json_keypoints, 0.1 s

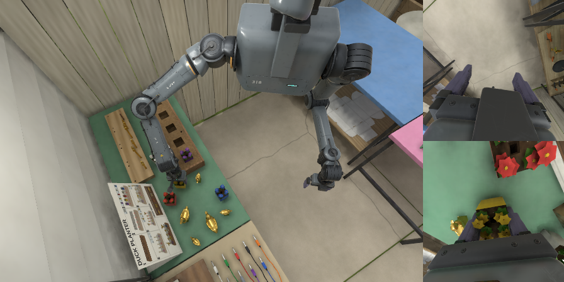R 366 -417 839, 0 0 -100, 13 -99 0, 56. L 300 300 897, 0 0 -100, 0 -100 0, 94. Base. Camera 731 -94 2117, -45 -13 -89, -17 98 -6
{"right": {"points": [366.2, -416.9, 959.1, 360.9, -379.3, 839.2, 370.4, -454.4, 839.1]}, "left": {"points": [299.6, 300.0, 1017.1, 299.9, 242.8, 897.2, 299.9, 356.8, 897.1]}, "base": [0.0, 0.0, 0.000]}

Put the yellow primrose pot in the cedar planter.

{"right": {"points": [365.9, -416.7, 982.1, 361.5, -384.1, 862.1, 369.8, -449.6, 862.2]}, "base": [-0.1, -0.1, 0.000]}
